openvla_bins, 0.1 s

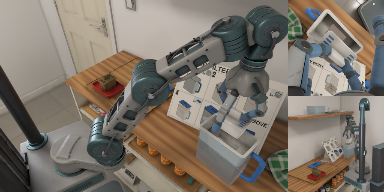R 276 45 622, 5 76 65, -63 -48 61, 34, tips 0 -26 156, 98 0 156, 0 27 157, -98 0 155. Base. Camera 749, -5 -76 -65

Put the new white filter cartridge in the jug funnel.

128 128 128 128 128 128 30 128 128 128 128 128 128 128 128 128 128 128 128 128 128 128
